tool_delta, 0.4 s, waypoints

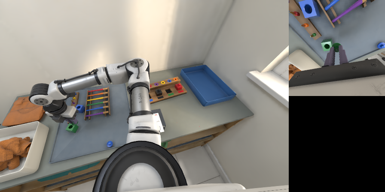R -375 537 260, -1 100 1, 100 1 -9, 14. Base. Camera 1464, 0 78 63, 100 0 0

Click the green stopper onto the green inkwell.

R492457518501500505486 B500500500
